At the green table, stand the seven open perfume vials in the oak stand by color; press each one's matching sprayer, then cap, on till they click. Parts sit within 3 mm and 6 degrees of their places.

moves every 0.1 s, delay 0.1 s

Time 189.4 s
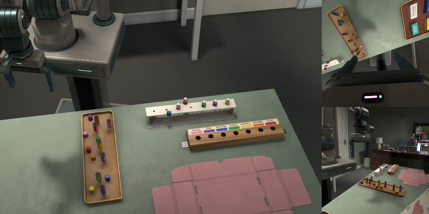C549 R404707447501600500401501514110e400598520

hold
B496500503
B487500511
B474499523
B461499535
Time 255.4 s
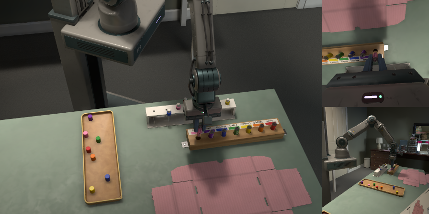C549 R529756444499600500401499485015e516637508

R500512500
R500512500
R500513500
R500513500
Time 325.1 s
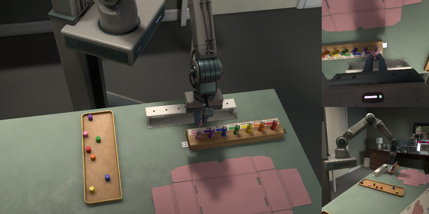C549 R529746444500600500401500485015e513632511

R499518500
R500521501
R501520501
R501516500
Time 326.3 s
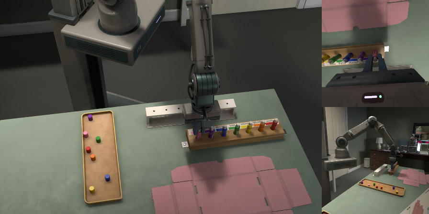C549 R529759445500600499401500485015e515638506

hold
hold
hold
R500497500
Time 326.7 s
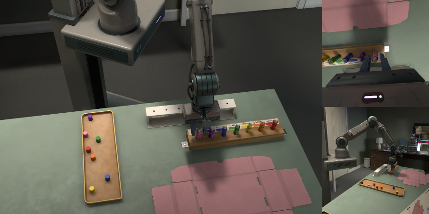C549 R529759445500600499401500485028e515638506

R500486500
R497473500
R481470497
R463476493
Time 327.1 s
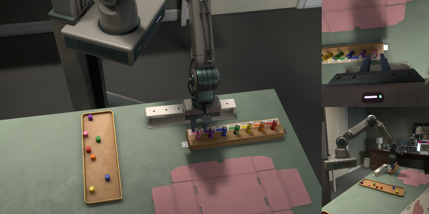C549 R527751444500600499401500485028e512633509

R448487489
R444495488
R442500488
R442500488
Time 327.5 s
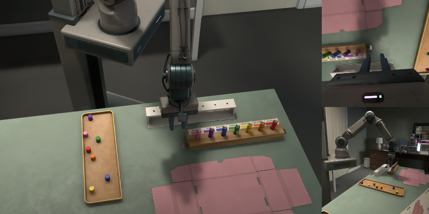C549 R505748440500600499401500485028e501628504

R441500489e475497485
R441500489
R442500488
R442500488
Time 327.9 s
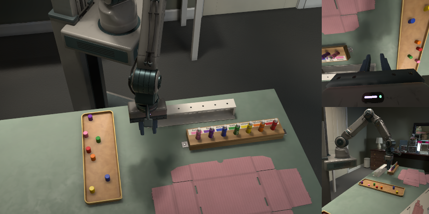C549 R481748435500600500401500485028e491627498

R442500488
R442501488
R442503488
R444508489
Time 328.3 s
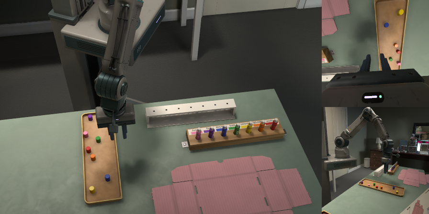C549 R458748431500600500401500485028e478628491

R452521490
R462535492
R478540496
R490534498
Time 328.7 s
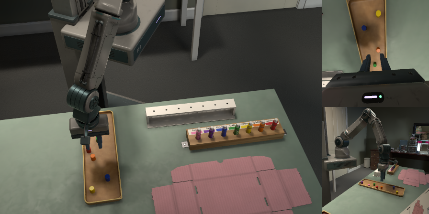C549 R442760428500600500401500485028e468637482

R498520500
hold
hold
hold
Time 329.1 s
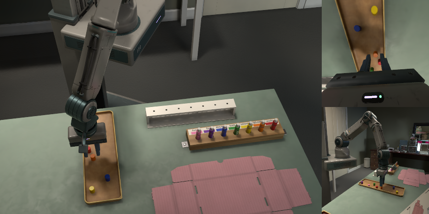C549 R441765428500600500401500485028e467640480

hold
R500500500
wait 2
R500510500
R500520501
R500520501
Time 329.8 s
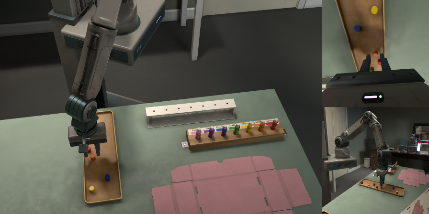C549 R441768428500600500401500485028e467642478

R499512500
R499504500
R500502500
hold
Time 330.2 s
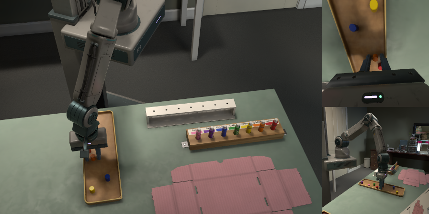C549 R441772428500600500401500485028e466644477

R500500500500500500472
hold
hold
hold
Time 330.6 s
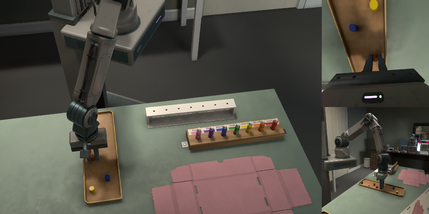C549 R441772428500600500401500485015e466644477

R501497500
R502486500
R504472501
R512458503e516474520
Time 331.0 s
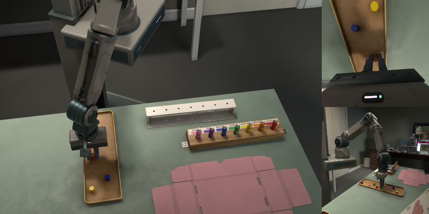C549 R442767428500600500401500485015e467641479

R523453505
R538459506
R547470509
R555484510
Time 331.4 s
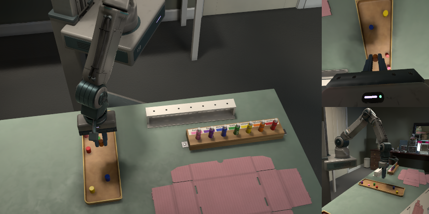C549 R455751430500600500401500485015e477630489

R558493511
R559499511
R559500510
R559500511
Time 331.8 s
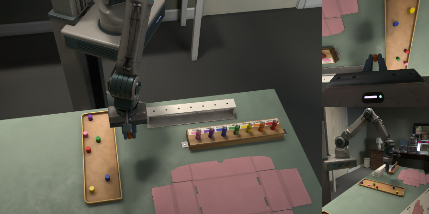C549 R478749434500600500401500485015e489628496

R560500511
R559500511
R559500510
R559500510
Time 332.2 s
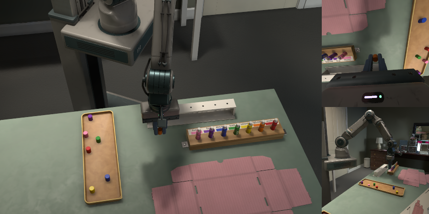C549 R502749438500600500401500485015e501629502

R559500511
R559500511e530510516
R559500511
R559500511
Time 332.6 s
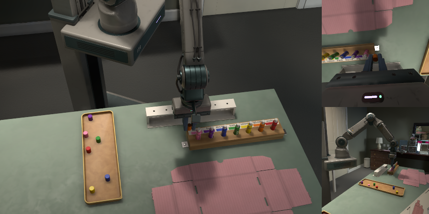C549 R526749443500600500401500485015e513633509

R559500511
R558500510
R559500510
R559500510
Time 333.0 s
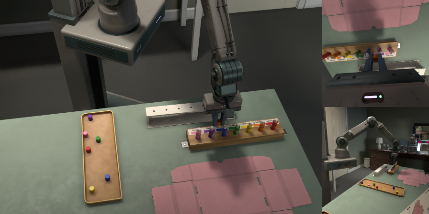C549 R550749447500600500401500485015e522639513

R559500511
R559500511500500499500
R557501510
R548502508
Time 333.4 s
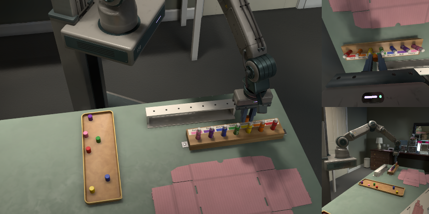C549 R574749451500600500401500485015e531648516

R537502507
R521501504
hold
hold
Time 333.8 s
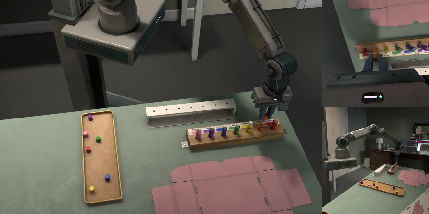C549 R584750453501600500401500485015e534654517

hold
hold
R500503499
R499506499
R499509499
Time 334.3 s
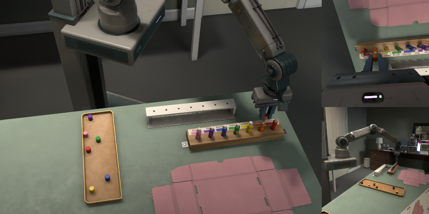C549 R584751453501600500401501485015e534655516

R500509500
R500508500
R500507500
R499506500
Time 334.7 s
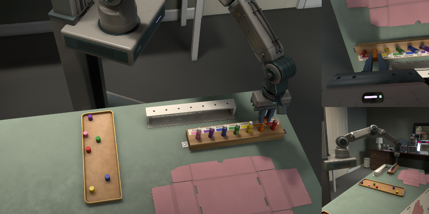C549 R584754453501600500401501485015e535657516

R499505501
R499503501
hold
hold
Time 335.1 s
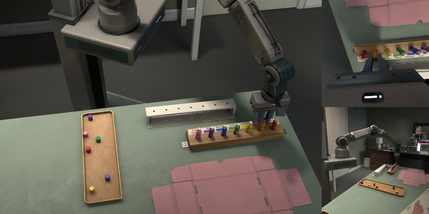C549 R583755453501600500401501485015e535657516

R499508500
R498514501
R498517502
R497519502
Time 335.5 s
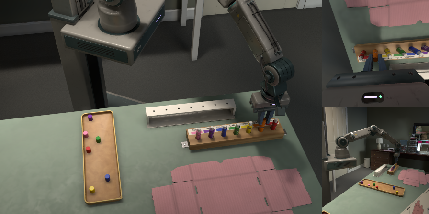C549 R583756453502600499401502485015e535657516

R497519502
R498515502
R499506500
R501499499
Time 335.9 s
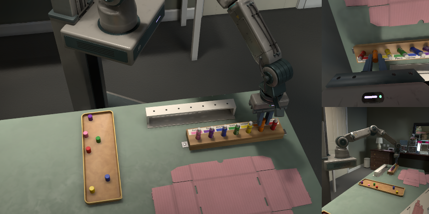C549 R583757453501600499401501485015e535657515

R501498499
hold
hold
R500499499
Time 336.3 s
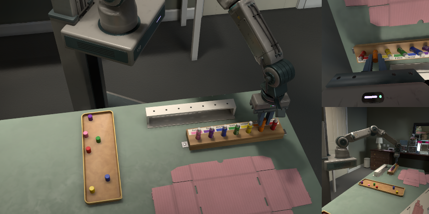C549 R583757453501600500401501485015e535658515

hold
R500499500500500500513
hold
hold
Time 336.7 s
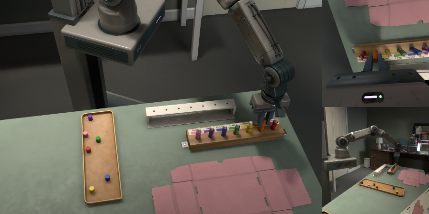C549 R584756453501600500401501485028e535658515

hold
R500493500
R500480500e499491506
R488473498500503500500
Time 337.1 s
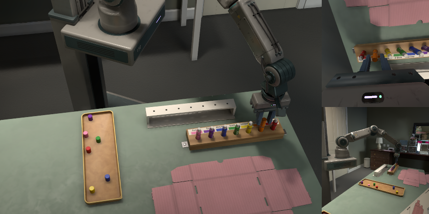C549 R584753453501600500401501485028e535656516

R468477496500509500500
R450487494500514500500
R442494494500517500500
R441499494500517501500
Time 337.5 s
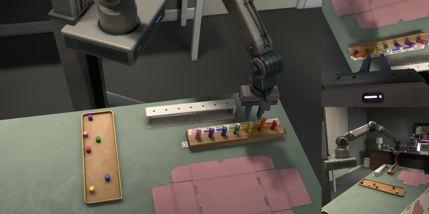C549 R567747451501600499400501501028e529644518

R441500493500518501500
R442500492501518500500
R441500493501518500500
R441500493500518501500
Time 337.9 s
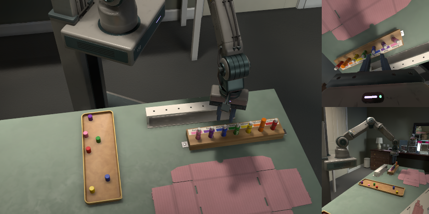C549 R543747448501600500403501526028e521636516

R442500493500519501500e486488495
R442499493500519500500e485490492
R441500493500519500500
R441500493500519500500
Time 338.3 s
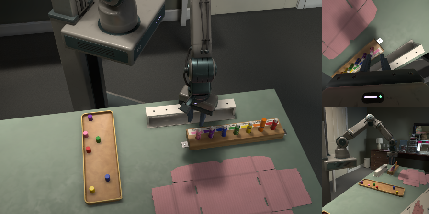C549 R517746445500600499415501553028e515631513

R441500492500519501500
R442500492500519501500
R441500493500519500500
R441500493500519500500
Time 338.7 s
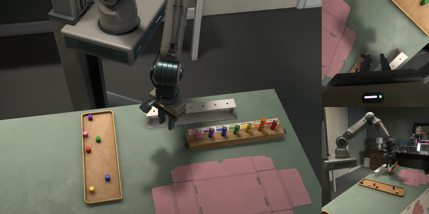C549 R496746442500600499430501571028e507629508

R441500493500518500500
R442501493501518501500
R442500493500518500500
R442500493500518500500
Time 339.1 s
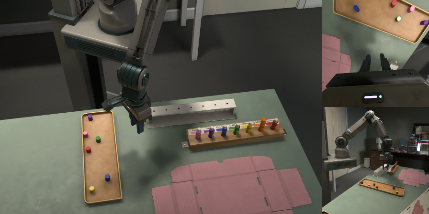C549 R469746439500600499453501588028e498629500

R441500492500518500500e479507480
R442502492500518500500
R443506493500517501500
R449517494500515501500
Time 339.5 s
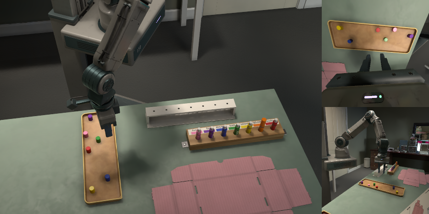C549 R449747436500600499473500596028e489632492

R459533495500511500500
R473541496500507500500
R486539499500504500500
R496527500
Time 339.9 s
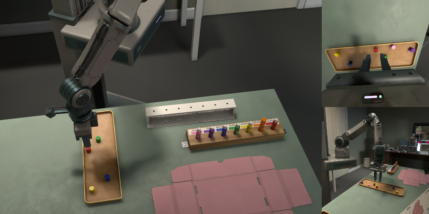C549 R436761435499600500485500599028e481642481

R499513500
R500503500
hold
hold
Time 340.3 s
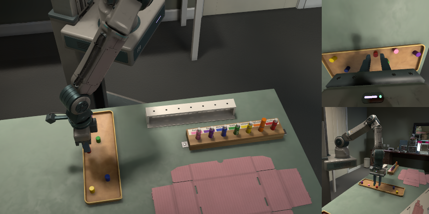C549 R436765435499600500485500599028e481644480

hold
hold
R500510500
R500519500
R500520501
